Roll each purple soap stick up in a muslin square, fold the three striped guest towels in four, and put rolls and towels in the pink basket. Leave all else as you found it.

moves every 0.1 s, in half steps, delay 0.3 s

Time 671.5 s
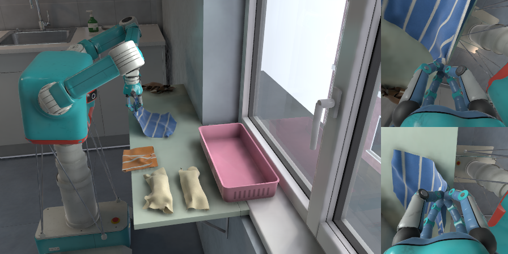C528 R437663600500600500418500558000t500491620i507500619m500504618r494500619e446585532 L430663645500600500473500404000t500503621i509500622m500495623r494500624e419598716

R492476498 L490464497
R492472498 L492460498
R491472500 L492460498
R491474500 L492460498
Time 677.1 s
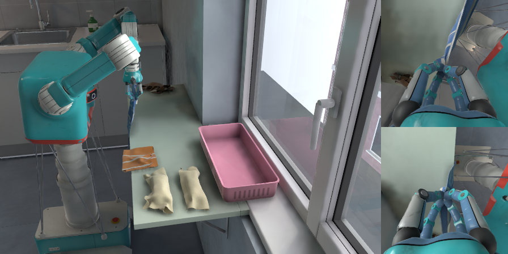C528 R440650601500600500418500558000t500491620i507500619m500504618r494500619e443580531 L433640645500600500474500403000t500503621i509500622m500495623r494500624e414587715

R537514507 L538514505e510514498
R535516506 L536514504
R533518505 L533518505
R535518506 L535518506
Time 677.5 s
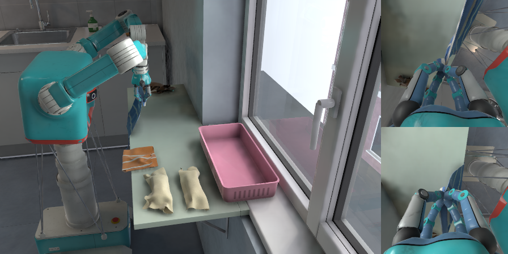C528 R448654603500600499418500558000t500491620i507500619m500504618r494500619e445584532 L442643647500600500474500403000t500503621i509500622m500495623r494500624e417590714

R535520506 L535518506
R533520505e509516509 L533520505
R533518505e506512510 L533520505
R533518505 L533520505
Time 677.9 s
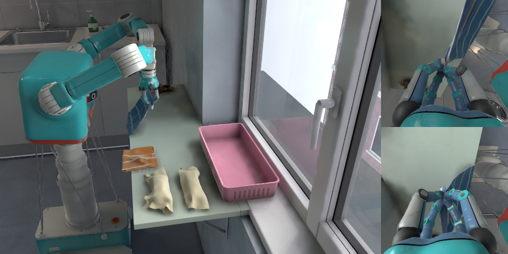C528 R456658604500600499418500558000t500491620i507500619m500504618r494500619e447587534 L449647648500600500474500403000t500503621i509500622m500495623r494500624e419593714

R533520505 L533520505
R535518506 L535518506
R535516506 L535516506
R535516506 L535514506
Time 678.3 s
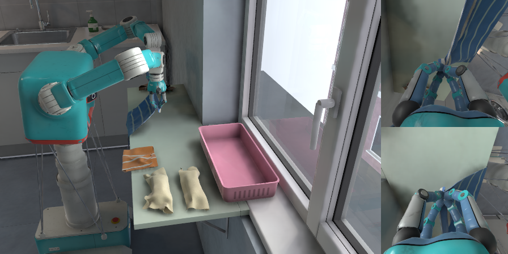C528 R464663605500600499418500558000t500491620i507500619m500504618r494500619e450592537 L458653649500600501474500403000t500503621i509500622m500495623r494500624e422598712

R535514506 L533514505
R527510504 L527510504
R519504503 L519506503
R508500502 L508500502499502497500
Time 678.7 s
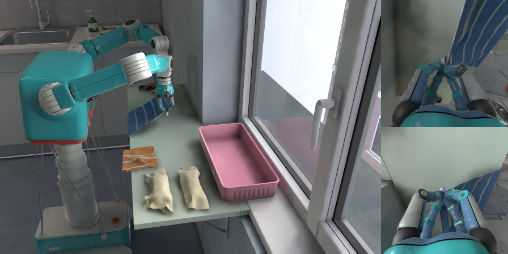C528 R473668607500600499418500558000t500491620i507500619m500504618r494500619e451597540 L466657651499600501474500403000t500503621i509500622m500495623r494500624e424602710

hold
hold
L498496499
hold
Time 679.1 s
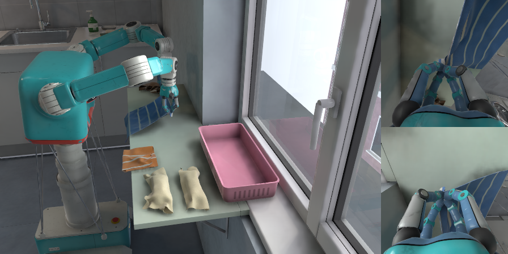C528 R475669607500600499418500558000t500491620i507500619m500504618r494500619e452599541 L469658652500600500473500404000t500503621i509500622m500495623r494500624e425603709

hold
hold
hold
hold
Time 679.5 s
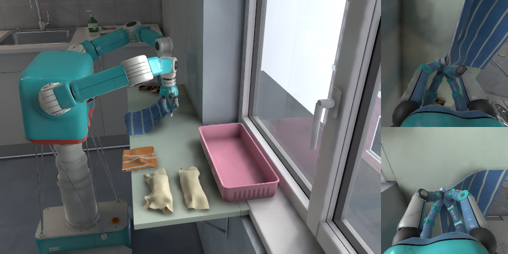C528 R475669607500600499418500558000t500491620i507500619m500504618r494500619e452599541 L469658652500600500473500404000t500503621i509500622m500495623r494500624e425603709

hold
hold
hold
hold
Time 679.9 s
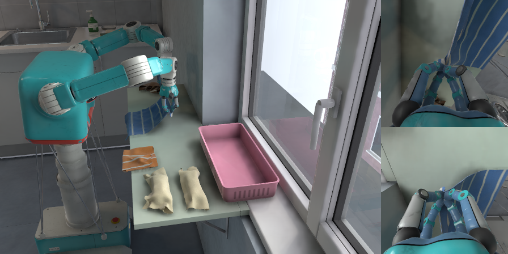C528 R475669607500600499418500558000t500491620i507500619m500504618r494500619e452599541 L469658651500600500473500404000t500503621i509500622m500495623r494500624e425603709

R504498500 L503498499
R508498502 L508498502
R513498502e500502504 L514500503
R516498504e498498508 L516500504
R519498503 L517498502
R519498503 L517498502
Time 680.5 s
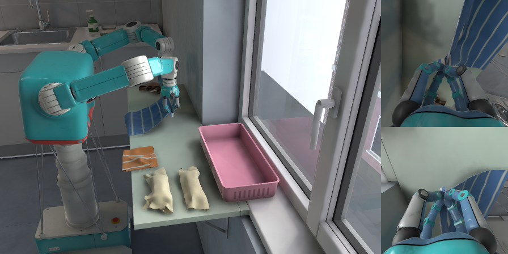C528 R477669607500600499418500558000t500491620i507500619m500504618r494500619e452599541 L471658652500600500473500404000t500503621i509500622m500495623r494500624e426603708

R516500504 L519498503
R516500504 L518500504
R513498502 L512500504
R508496502 L506498501
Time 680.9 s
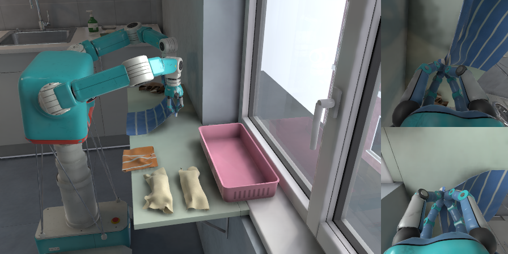C528 R482669608500600499418500558000t500491620i507500619m500504618r494500619e452600544 L475659652500600500473500404000t500503621i509500622m500495623r494500624e427604706

R504496502 L504496500
R500498500 L500496500
R498498499
hold
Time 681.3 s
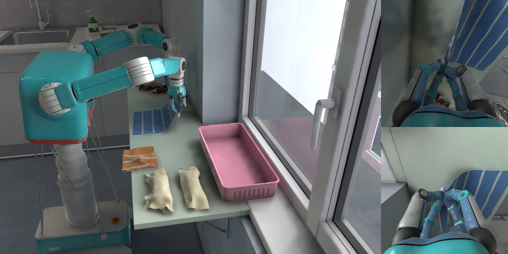C528 R484669609500600499418500558000t500491620i507500619m500504618r494500619e453601545 L477659653500600500473500404000t500503621i509500622m500495623r494500624e428605705

hold
hold
R490494497 L491496500500496500500
R479492496 L483494498500494500500
R470488496 L473490496500492500500
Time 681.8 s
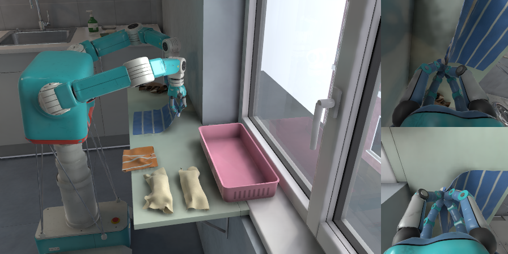C528 R484669609500600499418500558000t500491620i507500619m500504618r494500619e453601545 L477659653500600500473500404000t500503621i509500622m500495623r494500624e427605705

R467486495 L467490495500490500500
R465486494 L467490495500488500500e489486513
R462486495 L467490495500488500500e490486511
R462486495 L466490496500488500500e489488513
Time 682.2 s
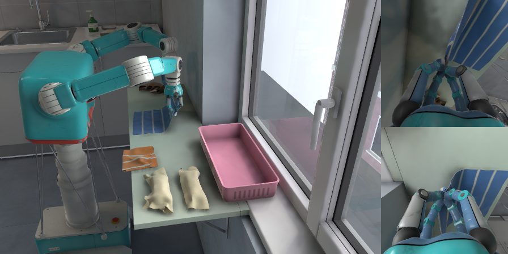C528 R478668608500600499418500558000t500491620i507500619m500504618r494500619e452599542 L472658652500600500479500402000t500503621i509500622m500495623r494500624e426603708

R464488496 L466494496500488500500e489490513
R467494495501500498500 L466500496501488498500
R471500495503500495500e494484490 L469506496500486496500
R473508496502500492500 L469514496499484493500
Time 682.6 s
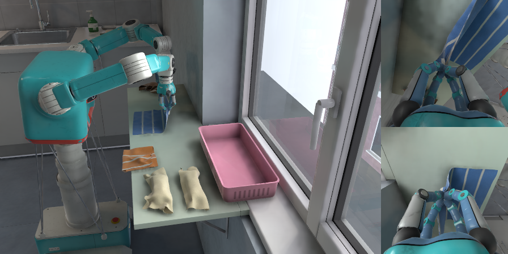C528 R471665607500600499418501558000t500491620i507500619m500504618r494500619e451595539 L465657651501600500489500401000t500503621i509500622m500495623r494500624e424600710

R476512495501500489500 L469520496500484491500
R478514496501500489500 L470524496501484489500
R478514496503500490500 L470524496499484488500
R478516496503500490500 L470522498498484490500
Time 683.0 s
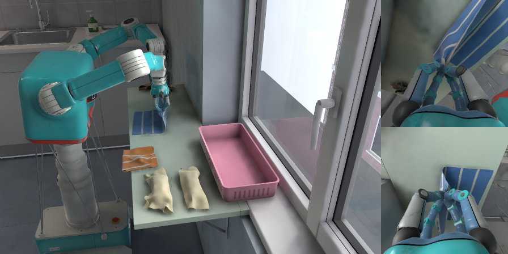C528 R465667606506600501418505558000t500491620i507500619m500504618r494500619e450593537 L459660650506600500500500400000t500503621i509500622m500495623r494500624e422599713

R477516497501500489500 L470522496500484491500
R477514497501500489500 L469524496501484489500
R478514496503500490500 L469524496501484489500
R478516496503500490500 L470522496501484489500
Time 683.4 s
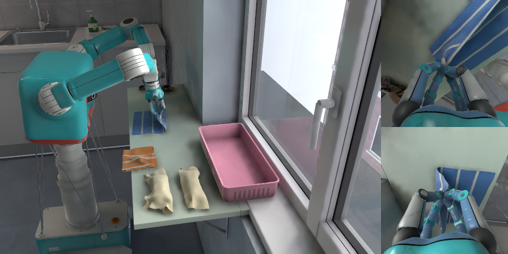C528 R461671605514599502419510558000t500491620i507500619m500504618r494500619e449591537 L453666649514599501513499401000t500503621i509500622m500495623r494500624e420600715

R478516496501500489500e496490512 L470522496501484489500
R477518497502500487500 L470524496499484488500
R477518497502500487500m500481485 L470526496497486487500
R476518495502500487500 L470526496497486487500
